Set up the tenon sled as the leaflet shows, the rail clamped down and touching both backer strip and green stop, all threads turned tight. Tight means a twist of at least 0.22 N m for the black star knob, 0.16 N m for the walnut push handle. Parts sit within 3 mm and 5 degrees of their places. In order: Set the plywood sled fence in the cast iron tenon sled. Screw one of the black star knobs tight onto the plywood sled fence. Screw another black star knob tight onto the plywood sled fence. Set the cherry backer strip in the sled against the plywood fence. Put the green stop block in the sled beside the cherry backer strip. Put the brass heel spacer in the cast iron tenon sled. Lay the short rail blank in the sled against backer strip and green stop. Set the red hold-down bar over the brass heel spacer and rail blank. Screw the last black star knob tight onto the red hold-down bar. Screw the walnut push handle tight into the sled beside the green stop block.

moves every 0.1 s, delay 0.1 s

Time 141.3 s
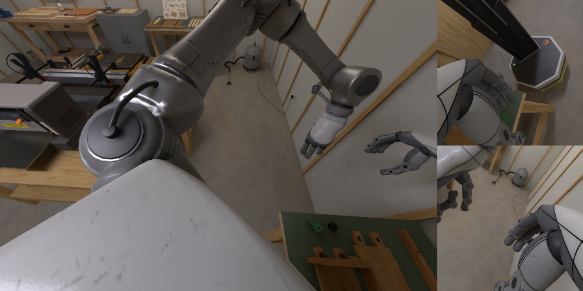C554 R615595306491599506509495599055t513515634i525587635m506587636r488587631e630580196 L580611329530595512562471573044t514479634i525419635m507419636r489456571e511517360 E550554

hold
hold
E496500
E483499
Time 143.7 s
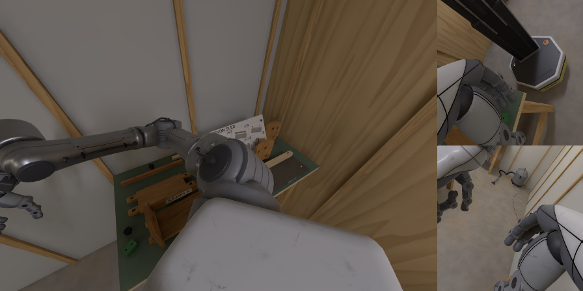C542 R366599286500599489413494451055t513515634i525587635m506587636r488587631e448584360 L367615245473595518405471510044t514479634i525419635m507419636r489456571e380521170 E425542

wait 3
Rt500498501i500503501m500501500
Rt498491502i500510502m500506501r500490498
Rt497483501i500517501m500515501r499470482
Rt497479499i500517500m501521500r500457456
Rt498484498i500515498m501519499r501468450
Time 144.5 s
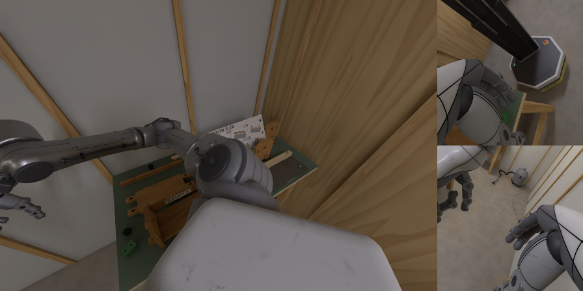C542 R366599286500599489413494451080t511502636i525601637m506597637r487565621e448584360 L367615245473595518405471510044t514479634i525419635m507419636r489456571e380521170 E425542

Rt499491498r502487463
Rm500505499
Rr501500493
Rr500501496
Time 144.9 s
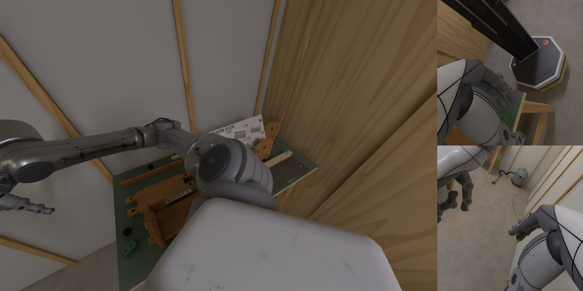C542 R366599286500599489413494451104t509490633i525611635m507612635r489543575e448584360 L367615245473595518405471510044t514479634i525419635m507419636r489456571e380521170 E425542

R502501503501501501500
R503504508501501502500t500502501m500499500
R505510517503502505500t500504501i500501500r500500499
R506516527504504507500t500510503i500497501m500496501r500500498
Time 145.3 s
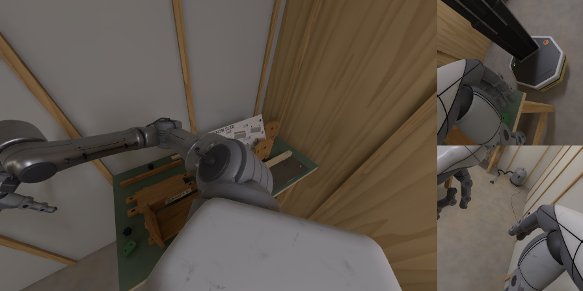C542 R367601289497600490412493452104t509491633i525611635m507612635r489544572e452586363 L367615245473595518405471510044t514479634i525419635m507419636r489456571e380521170 E425542

R509522538505506510500t500501500i500499500m500498500r500500499
R510527547506508512500t500501500i500496500m500495500
R511530552507508512500t500500499i500498500r500500501
R510531554507508511500i500500499m500495500
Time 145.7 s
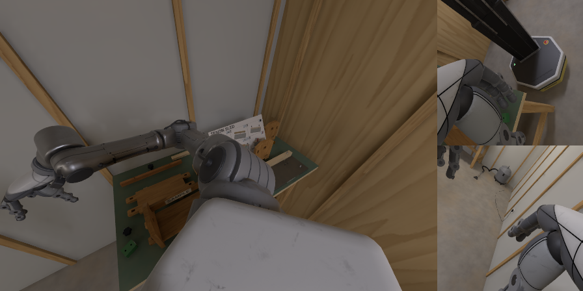C542 R369611306482598499410483460095t509495634i525605637m507608635r489544571e471593369 L367615245473595518405471510044t514479634i525419635m507419636r489456571e380521170 E425542

R510532553506508509500t501503500i501499498m500495500
R510533553505508508500t501503500i501498498m500495500
R509532554504508506500t501503500m500495500
R508532554503508504500t501503500i500501499m500495500
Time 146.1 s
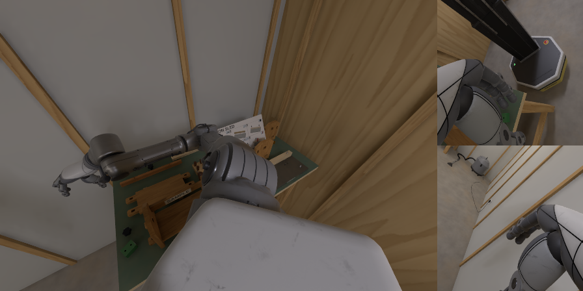C542 R372625330470595509409474469086t510499634i526601636m507602635r489544571e491599372 L366615245473595518405471510044t514479634i525419635m507419636r489456571e379521170 E425542

R508531554503508502500t501503500i500498500m500495500
R508531554502508501500t501504500i500496500m500496500
R508531554501508500500m500495500
R508531554500508499500t501504500i500496500m500496500
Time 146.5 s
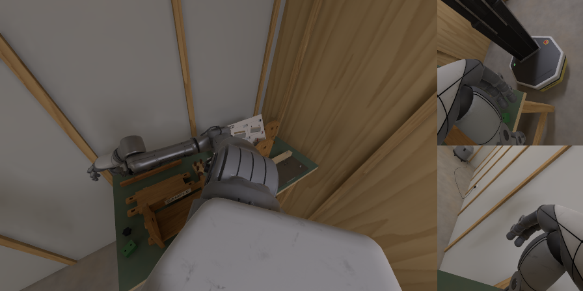C542 R375638354469594515406473478077t511503634i526598636m507596635r489544571e501601372 L366615244473595518405471510044t514479634i525419635m507419636r489456571e379521170 E425542

R508531554499508497500i500496500m500495500
R507530555497508495500t501504500i500495500m500496500
R507529555495508492500i500496500m500495500
R506529555493507490500t501504500i500496500m500495500
